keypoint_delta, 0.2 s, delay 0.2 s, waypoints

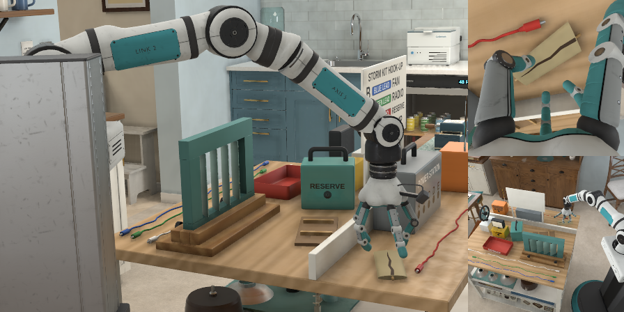R 310 560 1607, 0 100 0, -99 0 13, 68, tips 0 -42 147, 108 -35 133, 24 34 147, -25 34 147, -113 -37 129. Base. Camera 620, -1 21 98, 100 4 0

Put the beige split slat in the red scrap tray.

R500512500504500500495500501t500500500i503499497m499500500r501501500l500500501 B501500500
